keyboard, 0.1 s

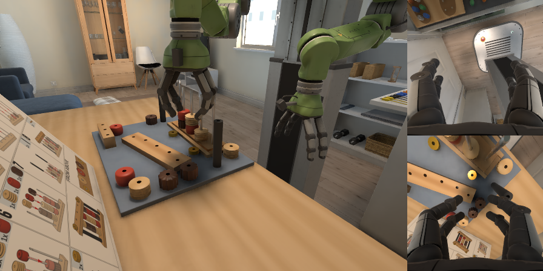R -35 158 467, 0 100 2, 95 1 -32, 44, tips 19 -29 146, 18 30 146, -18 30 146, -18 -30 146. L 274 287 555, 0 100 0, -28 1 96, 126, tips 18 74 147, 18 -74 147, -18 -74 147, -18 74 147. Base. Camera 1095, 0 43 90, 100 0 0

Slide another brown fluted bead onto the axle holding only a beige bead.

R> f16 s13 e4
